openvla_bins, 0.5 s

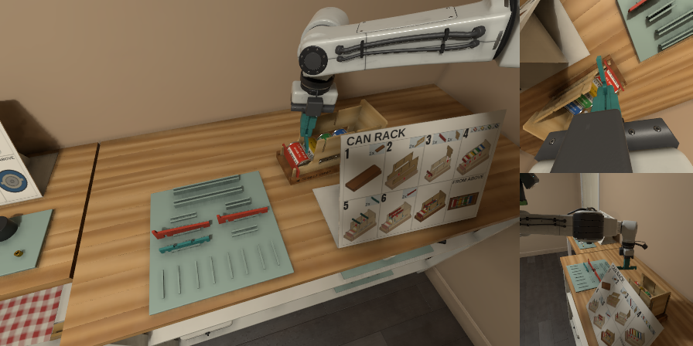R 119 -111 599, 0 62 79, -100 -5 4, 5. Base. Camera 605, 0 -62 -79

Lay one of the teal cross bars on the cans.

163 101 161 128 86 73 0 128 128 128
